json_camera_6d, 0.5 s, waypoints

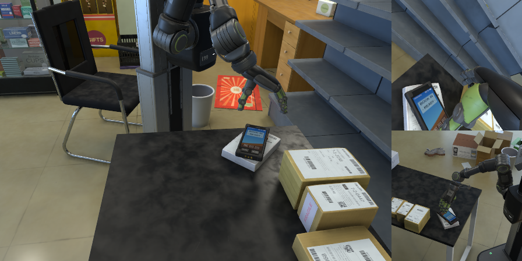R 182 -66 778, -3 89 46, 100 3 1, 83, tips 12 -7 111, 26 112 104, 6 107 113, -12 106 108, -29 98 91. Camera 1268, 1 -83 -55
{"arm": {"position": [0.182, -0.066, 0.778], "rotation": [0.007, -0.463, 0.886, 1.000, 0.026, 0.005], "gripper": 0.083, "thumb": [0.012, -0.007, 0.111], "index": [0.026, 0.112, 0.104], "middle": [0.006, 0.107, 0.113], "ring": [-0.012, 0.106, 0.108], "little": [-0.029, 0.098, 0.091]}}

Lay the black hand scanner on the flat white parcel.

{"done": true}
